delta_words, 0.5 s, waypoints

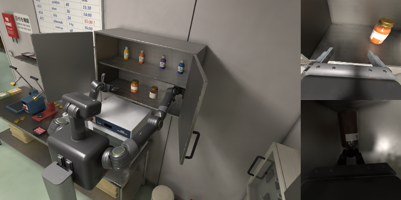R 376 609 1276, 73 12 67, -67 0 74, 26. L -256 676 1302, 41 42 81, 89 0 -45, 110. Camera 2194, 5 51 86, 99 -10 0

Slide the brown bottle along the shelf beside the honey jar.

R left 172 near 73 ccw 11 close 26 L right 0
